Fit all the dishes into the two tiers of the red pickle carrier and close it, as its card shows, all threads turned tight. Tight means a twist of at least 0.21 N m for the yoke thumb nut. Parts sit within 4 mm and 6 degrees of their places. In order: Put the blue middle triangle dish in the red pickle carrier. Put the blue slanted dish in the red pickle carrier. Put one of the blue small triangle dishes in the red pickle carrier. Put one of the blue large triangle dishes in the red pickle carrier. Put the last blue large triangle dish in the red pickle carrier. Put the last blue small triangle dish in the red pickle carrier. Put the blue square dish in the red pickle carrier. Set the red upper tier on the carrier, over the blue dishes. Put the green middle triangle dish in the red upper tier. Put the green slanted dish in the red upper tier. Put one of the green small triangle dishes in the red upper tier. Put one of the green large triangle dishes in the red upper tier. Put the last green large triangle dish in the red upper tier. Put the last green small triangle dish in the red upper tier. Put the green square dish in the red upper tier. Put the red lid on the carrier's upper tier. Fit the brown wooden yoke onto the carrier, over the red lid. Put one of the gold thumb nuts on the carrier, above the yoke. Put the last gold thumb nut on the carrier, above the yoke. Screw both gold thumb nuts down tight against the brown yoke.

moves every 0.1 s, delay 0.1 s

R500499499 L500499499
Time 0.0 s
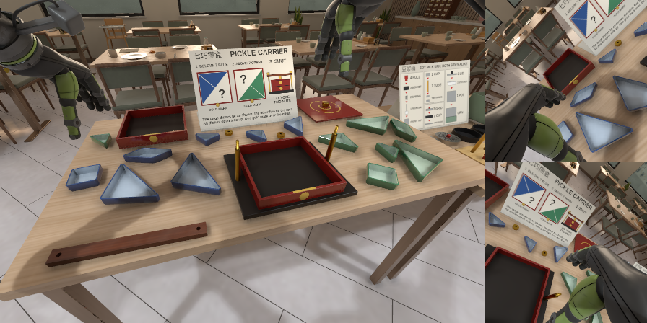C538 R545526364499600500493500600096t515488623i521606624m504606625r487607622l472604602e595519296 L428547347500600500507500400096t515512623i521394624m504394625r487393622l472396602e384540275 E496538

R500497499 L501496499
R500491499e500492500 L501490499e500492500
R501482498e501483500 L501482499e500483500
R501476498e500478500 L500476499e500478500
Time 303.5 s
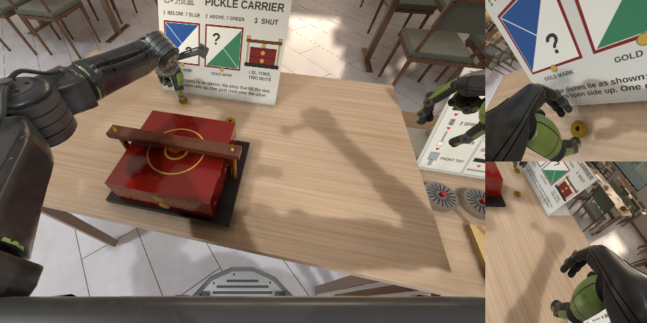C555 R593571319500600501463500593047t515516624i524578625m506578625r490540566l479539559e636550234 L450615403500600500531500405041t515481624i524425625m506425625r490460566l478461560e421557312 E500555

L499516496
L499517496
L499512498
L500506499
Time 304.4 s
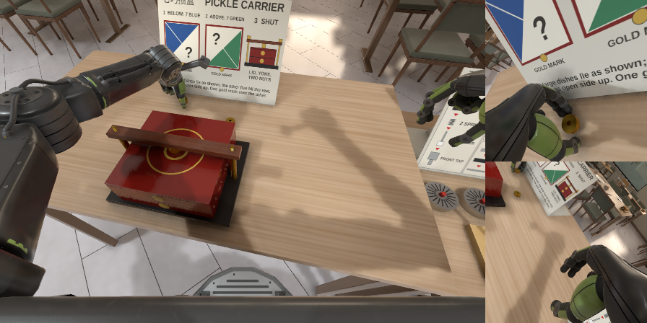C555 R593571319500600501463500593047t515516624i524578625m506578625r490540566l479539559e636550234 L450622402500600500531500405041t515481624i524425625m506425625r490460566l478461560e421560312 E500555

Li500504500m500505500
Lt500497500i500504500m500505500
Lt500497500i500504500m500505500
Lt500497500i500504500m500505500
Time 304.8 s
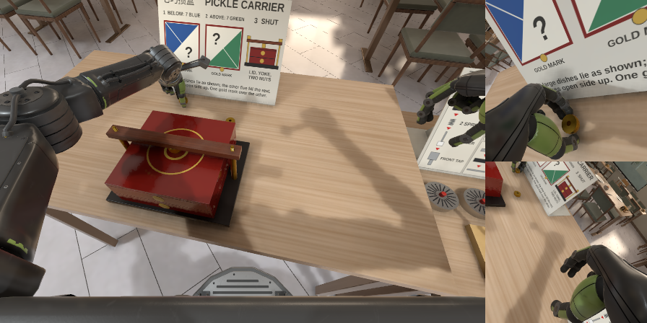C555 R593571319500600501463500593047t515516624i524578625m506578625r490540566l479539559e636550234 L450622402500600500531500405030t515476624i524430625m506431625r490460566l478461560e421560312 E500555

Lt500497500i500504500m500505500
Lt500497500i500505500m500505500
Lt500501500i500499500m500505500
Lt500499500i500501500m500501500
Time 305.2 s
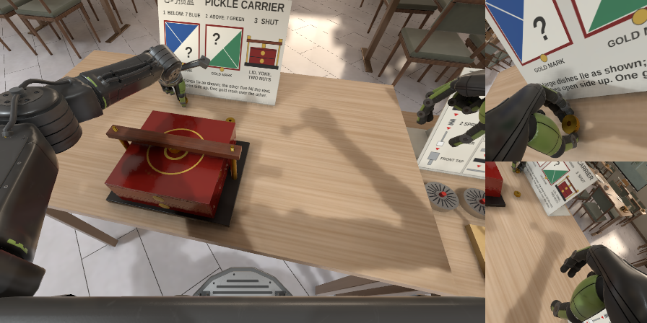C555 R593571319500600501463500593047t515516624i524578625m506578625r490540566l479539559e636550234 L450622403500600500531500405024t515474624i524434626m506437625r490460566l478461560e421560312 E500555

Lt500493499i499503499m500502499r500500499l501500499
Lt501487497i499507499m500504498r500500497l501500497
Lt501489498i499505499m500504498
Lt501489498i499506499m500505498r500500497l501500497
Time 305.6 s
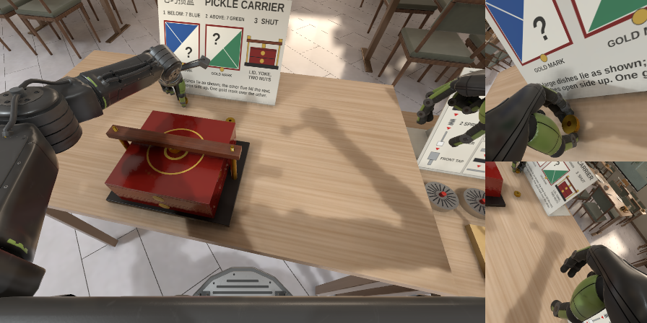C555 R593571319500600501463500593047t515516624i524578625m506578625r490540566l479539559e636550234 L450622402500600500531500405022t515473624i524435625m506438625r490460565l479461559e421560312 E500555

Lr500500497l501500497
Lt501489497r500500497
L498497498i499507498r500500497l500500498
L495491489r500500497l500500498
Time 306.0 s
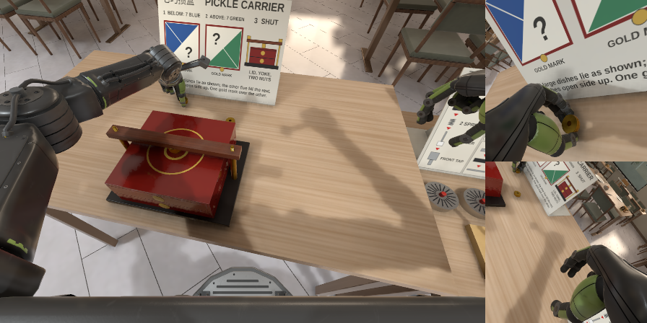C555 R593571320500600501463500593047t515516624i524578625m506578625r490540566l479539559e636550234 L450622403500600500531500405021t515473624i524435626m506439625r490460561l480461555e421560312 E500555

L492483480t501488497l500500498e475487492
L489476473m499506498r500499498l500499498
L487472468t502486497i499508498
L487469465t502485496m500506497r500499498
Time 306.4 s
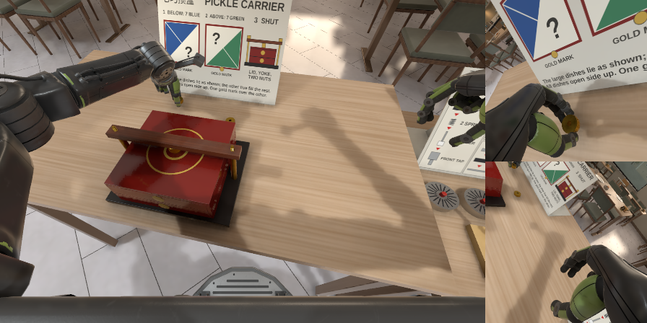C555 R593571319500600500463500593047t515516624i524578625m506578625r490540566l479539559e636550234 L447615395499600500531501405021t515473624i524435626m506439625r490460558l479460552e411556308 E500555

L486467463r499499499l500499499
L486465463
L487464462e472482476
L487464462r500498499l500499500e475482476
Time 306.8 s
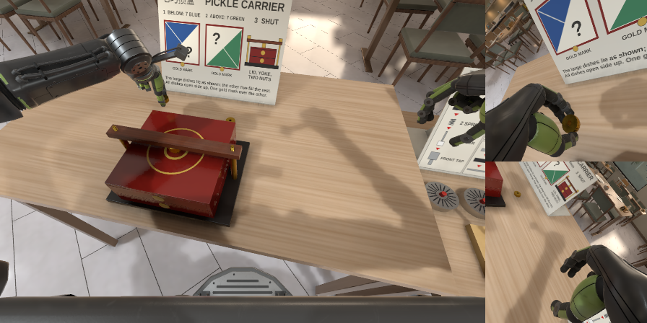C555 R593571320500600501463500593047t515516624i524578625m506578625r490540566l479539559e636550234 L441602380499600501531501405020t515472624i524435626m506439625r490459557l478459551e396549298 E500555

L487464462e477483475
L488465462
L488467460
L488471458
